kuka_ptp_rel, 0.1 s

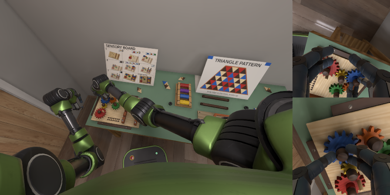R joints -41 43 44 18 -53 151, 576 243 58, -3 -4 -100, -45 -89 5, 17, tips 0 -18 144, 12 16 146, -12 17 146. L joints 24 5 114 15 -81 159, 508 380 125, 0 0 -100, 100 0 0, 27, tips 0 22 145, 12 -22 146, -12 -21 146. Torso joints 650. Base. Camera 98 -9 838, 48 -8 -88, -16 -99 0

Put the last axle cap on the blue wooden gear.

R: PTP_REL {A1 -0.02, A2 0.11, A3 -0.12, A4 -0.05, A5 -0.12, A6 0.07}
R: GRIP(21.4)
R: SET_index({index_x 0.0, index_y 1.7, index_z 0.1})
R: SET_middle({middle_x 0.0, middle_y 1.8, middle_z 0.1})
L: GRIP(26.6)
